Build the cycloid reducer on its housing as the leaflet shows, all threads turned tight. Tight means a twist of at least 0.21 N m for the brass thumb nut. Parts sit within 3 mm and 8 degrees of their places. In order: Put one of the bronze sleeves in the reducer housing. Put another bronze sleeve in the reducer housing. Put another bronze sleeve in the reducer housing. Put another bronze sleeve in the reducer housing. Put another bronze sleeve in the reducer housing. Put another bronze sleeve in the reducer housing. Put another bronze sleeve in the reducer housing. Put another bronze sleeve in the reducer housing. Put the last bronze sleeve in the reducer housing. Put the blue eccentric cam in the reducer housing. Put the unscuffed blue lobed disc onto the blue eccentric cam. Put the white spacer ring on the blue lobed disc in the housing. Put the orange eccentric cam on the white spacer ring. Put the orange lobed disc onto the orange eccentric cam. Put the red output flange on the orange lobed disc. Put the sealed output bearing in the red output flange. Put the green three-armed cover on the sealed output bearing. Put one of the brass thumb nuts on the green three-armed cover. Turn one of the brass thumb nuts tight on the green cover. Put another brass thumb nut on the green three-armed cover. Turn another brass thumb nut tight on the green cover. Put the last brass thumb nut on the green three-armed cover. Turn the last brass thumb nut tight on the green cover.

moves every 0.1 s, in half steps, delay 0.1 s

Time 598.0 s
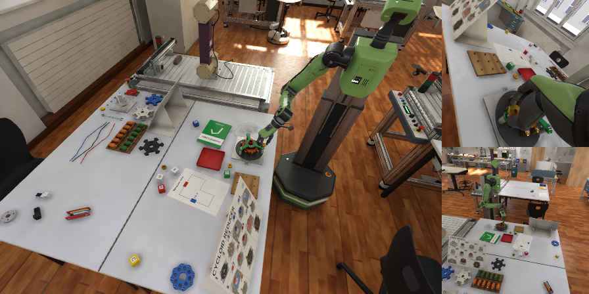C548 R574741474500600500408500461021t515528624i523563625m506565625r490542556e619698555

R500516500500496500500
R500510500
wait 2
Rt501506499i500497500m500497499
Rt500499500i500499500m500499500
Rt500498500i500502500m500502500
Rt500497500i500503500m500503500
Rm500503500
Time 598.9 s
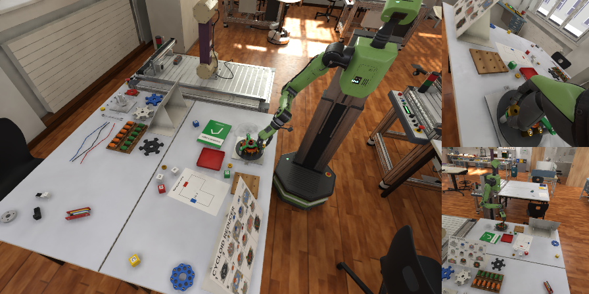C548 R574744474500600500408500460024t515526624i524564625m506567625r490542556e620698556

Ri500502500
Ri500503500r500499504
Rr500498506
R502500489500496500500r500498507
R506500473500490500500i500501500r500499505
R515500484500490500500r500500504
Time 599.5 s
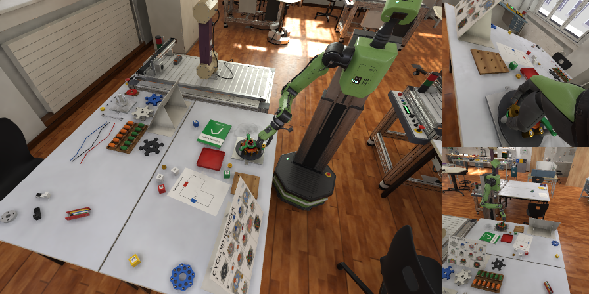C548 R575744473500600500409500458029t515525624i524568625m506569625r490540563e620699555

R526500522
R523500556500504500500
R506502564500512500500
R488506547501518498500m499487498
R473506523504520498500i497487499m499485497
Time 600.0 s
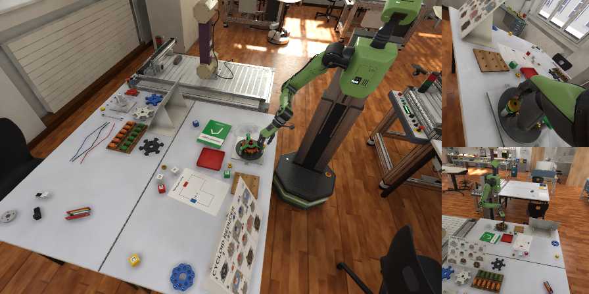C548 R577744479499600499409499459040t515525624i527582627m507576627r490540566e620696561

R464502486503516499500i496483498m500494499
R460498452500506500500i497486498m500500499
R471498435500496500500i499495499m500503501
R489498437500486500500i501502500
R509498453499482502500t509511500i501505501
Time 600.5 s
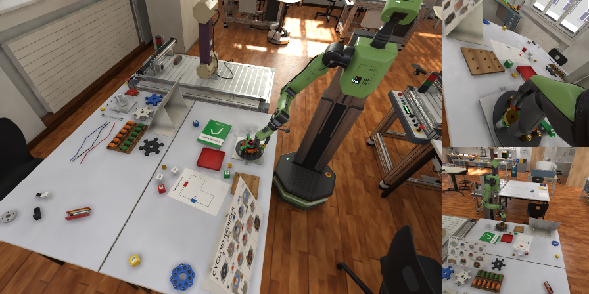C548 R570744472501600501407501464040t506511625i523564625m506568625r490540566e618698553

R528498480499482502500t510519499
R541500522500488500500t504516498
R546500557t500504499
R533500573498504499500t498498501
R511502570500512500500t498496501
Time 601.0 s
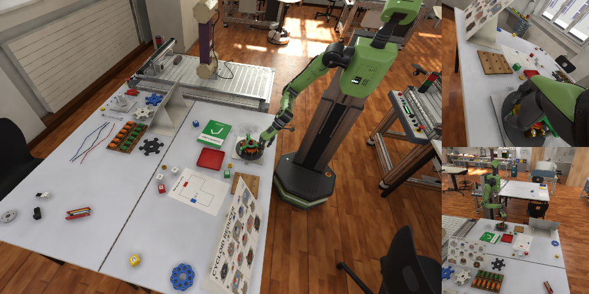C548 R578743474499600499411499454030t517529624i523569626m507579628r490540566e622699556

R486506553504520498500m498485496
R466506530504524498500i496485498m499481495
R456504487501520498500i496479498m500493498
R453500445500508500500i498485497m500500501
R467500423501494498500i500498500m500503502
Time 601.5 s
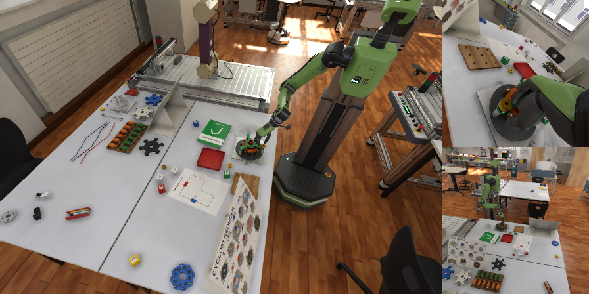C548 R572744479500600499405500468026t515525625i523566625m506566624r490540566e618695560

R489498426500484500500i501504501m500503501
R514496447497480501500t511512499
R533496479499480502500t513522499
R547500524500486500500t506518498
R547500563t500503500
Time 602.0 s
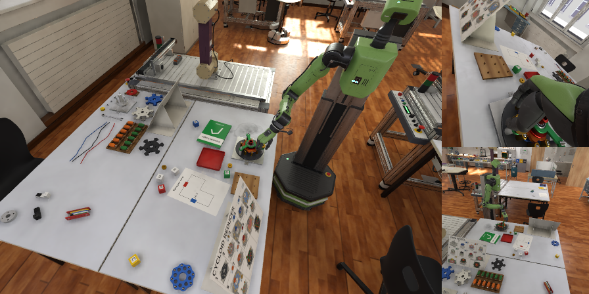C548 R574744468500600501411500455028t517526624i524568626m506569626r490540566e620701548

R533500577500504500500t498498501
R509502573501514498500t497495501
R485506555502520497500m498484496
R466506530504524498500i495485498m498480495
R456502487501520498500i495479498m500492498
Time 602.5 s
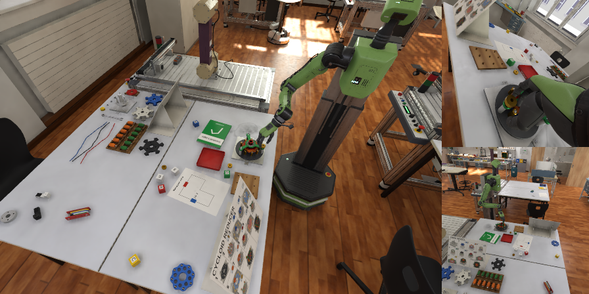C548 R576744481500600499408499462036t515525625i526582627m506570625r490540566e619695564

R454500443500508500500i497485497m500500501
R465500422500494500500i500498500m501503502
R489500426500484500500i501504501m500503501
R513496448499480502500t510513499
R533496479499480502500t513522499
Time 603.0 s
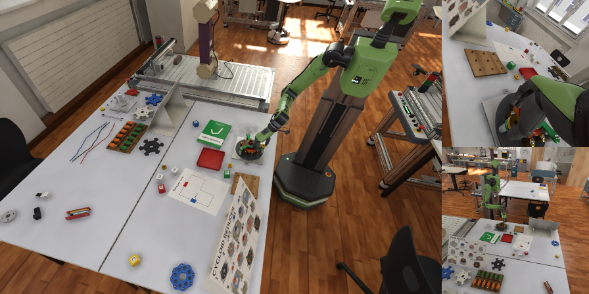C548 R570745469501600500408501461044t509508625i523567625m506568625r490540566e619700550

R545500523500486500500t506518498
R548500561t501504500
R533498577500504500500t498498501
R511502574501514498500t497495501
R485506555501520498500i499497499m498484496
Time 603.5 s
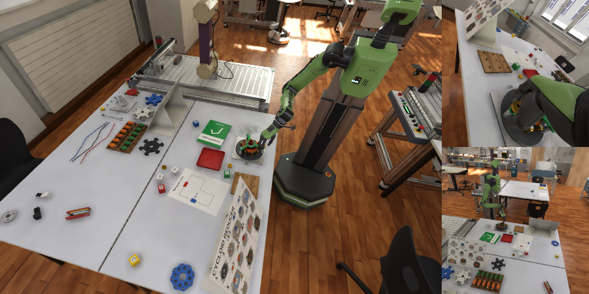C548 R579743477499600499411499455039t516527624i526578627m508585628r490540566e622698559

R466506530504526498500i496485498m499480495
R457502486501520498500i496479497m500492498
R453500440500508500500i498486498m500500501
R465500422500494500500i500498500m500504502
R489498426500484500500i501504501
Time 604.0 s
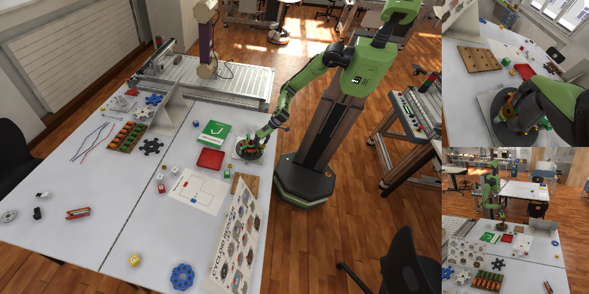C548 R570745475500600500406500467033t509517625i523564624m506566625r490540566e618697556

R513496448499480502500t511513500i501505501m500502500
R533496479499480502500t513522499
R545500523500486500500t506518497
R548500561t501504499
R533500577500504500500t498498501
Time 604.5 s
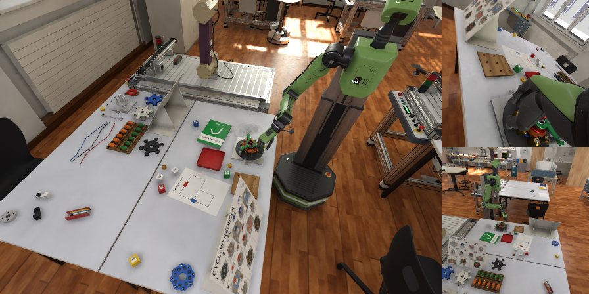C548 R576744470500600500411500454025t518529623i524568625m506569625r490540566e622701551

R511502574500514500500t497495501m500496499
R485506555501520498500m499484497
R466508530504526498500i495485498m499480496
R456502487503520499500i495479498m499491498
R452500442500508500500i497486497m500499500
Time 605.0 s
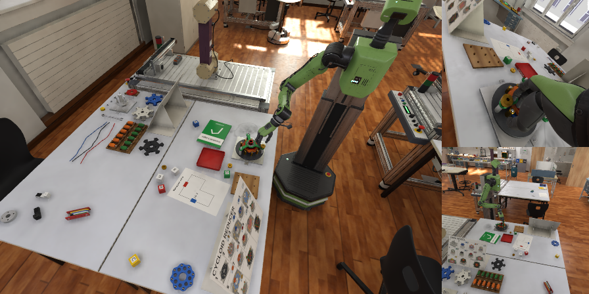C548 R574744482500600500406500466029t515525624i524571626m506566625r490540566e618694563

R463500432500498500500i500498500m500503501
R481498461i501503501m500504501
Rt511511500i501505501
R492498490t516516500m500501500
Rt518519500
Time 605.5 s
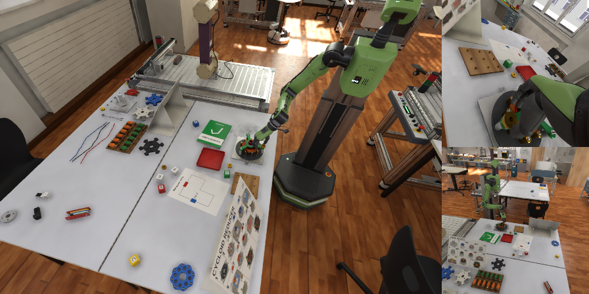C548 R569744474500600501406500466041t503512624i523568625m506569625r490540566e618699552

Rt520522499
R496496478497496501500t521525498
R501496455497488501500t521528497
R513496456497482501500t519532495
R530500487500482500500t506526494
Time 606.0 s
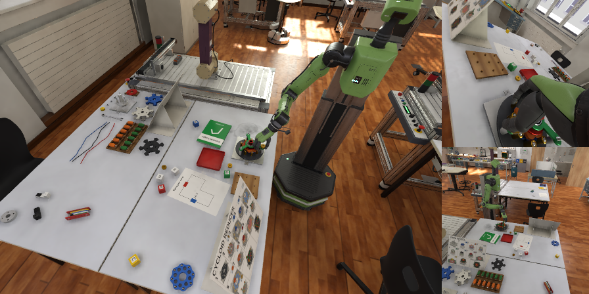C548 R570744468500600500408500460026t524528624i523569625m506569625r490540566e619700549

R548500529500488500500t493496501
R551498565t489486503
R533500577500504500500
R509504573501512498500t494491501
R485508555504520498500i499496500m498484497
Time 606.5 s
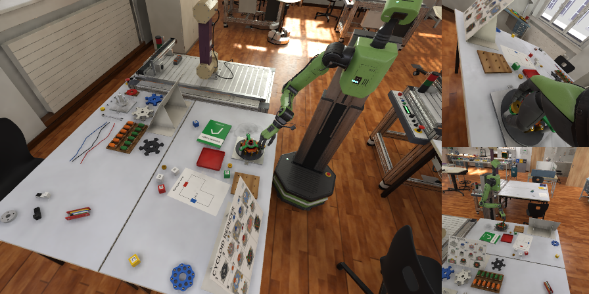C548 R579743476499600498411498455039t517527624i526578626m508584628r490540566e622698559

R466506530504526498500t499498501i496485499m499481496
R457500486501520498500i496479498m500492498
R453500440500508500500i498486497m500501500
R467500420500494500500i500498500
R489500426500484500500i501504501
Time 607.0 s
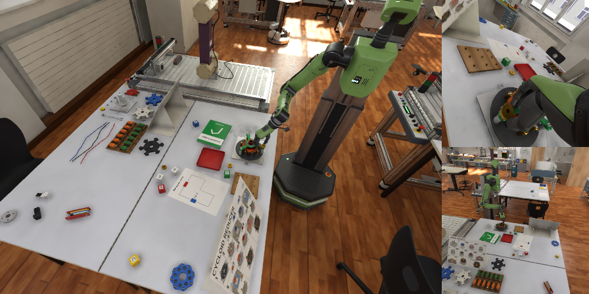C548 R570745475500600500406500467033t509517625i522563624m506567624r490540566e618697556

R513496448499480502500t510513499
R532496481499480502500t512522499
R547500524499486502500t505517497
R549500564t501503500
R533498577500504500500t498498501
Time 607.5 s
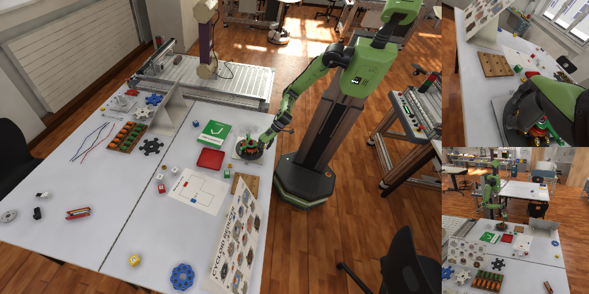C548 R576744471500600500411500454025t518529623i524569625m506569625r490540566e622700551

R509502573501514498500t497495501
R486508553504520498500m498484497
R466506530504524498500i496485498m499481496
R456502487501520498500i496479498m500492498
R454500443500508500500i498485497m501500500
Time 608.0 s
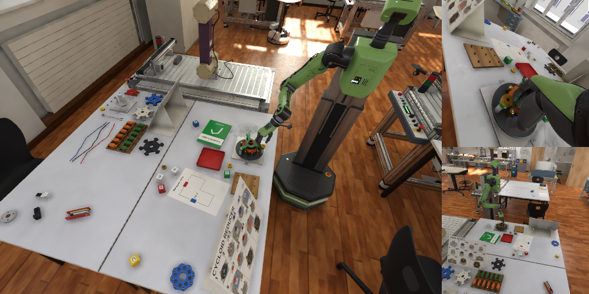C548 R574744482500600500406500465029t515525624i524571626m506567624r490540566e618695563

R467500420500494500500i500498500m500503501
R489498426500484500500i500503501
R513496448499480502500t511513500i501505501
R533496479499480502500t513522500
R545500523500486500500t506518498i500502500
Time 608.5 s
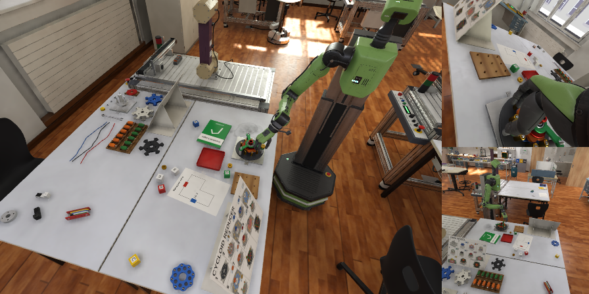C548 R572744467500600500410500457033t515520625i524568625m506568625r490540566e619700548

R547500563500496500500t501504499
R531498576498504499500t498498500
R508502570500514500500t497495501
R486506551502520497500m499485497
R468506527504524498500i497485499m499482496
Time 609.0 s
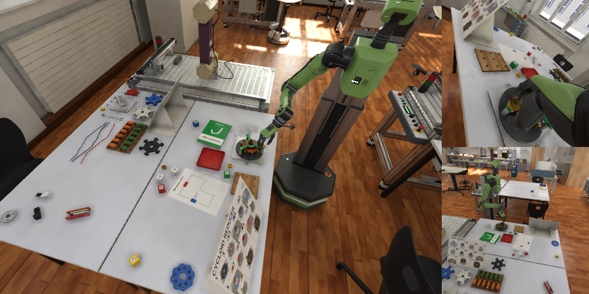C548 R577744479499600499409499458040t516526624i527584626m506578627r490540566e621696562

R459502485501516498500i497480498m500493498
R458500448i498485498m500499500
R472500431500494500500i499497499m500503501
R492500437500486500500i500503501
R512498457499482502500t509511500i501505501
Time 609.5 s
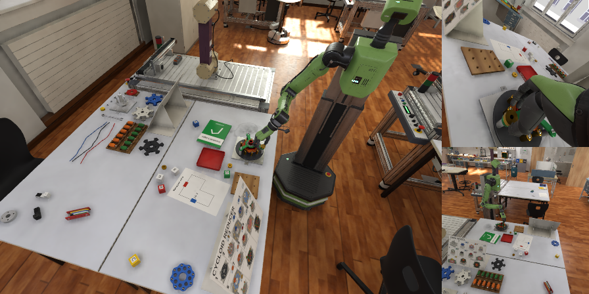C548 R570745473500600501407501463039t506512625i523564624m506568625r490540566e618698553

R528496483499484502500t511519499i501504501
R538500518500488500500t505517498
R541500551t501505499i500501500
R529500565500504500500t498498500
R508502563500512500500
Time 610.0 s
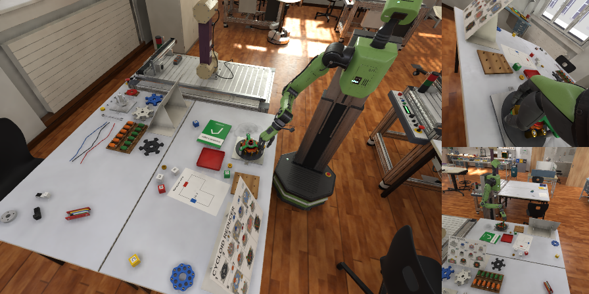C548 R578744474499600500411499454029t517529624i524569626m507577627r490540566e622699555

R488506547501518498500m499487497
R471506522503520499500t499498500i497487498m499485496
R463502487503516499500i496482497m500493498
R462498453500506500500i498486497m500500501
R473498436500496500500i499497500m500503501
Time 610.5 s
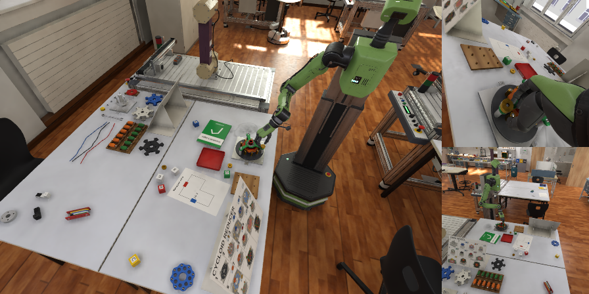C548 R572745478500600500406500466026t515525624i523567624m506566624r490540566e618696560

R490498438500486500500i501503501
R511498454499484502500t510510500
R529498478497484501500t516517501i501503501
R526498508503486502500t514519499
R513500535508490506500t504508499
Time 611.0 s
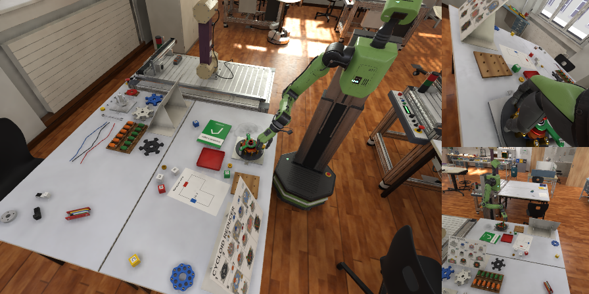C548 R574745469500600500411500455030t516524625i524568625m506569625r490540566e621700550

R498500539512488508500t498499500
R496502521513480509500
R499502502515472510500t495496500
R503500495515470510500t496498500
R505500496514468512500
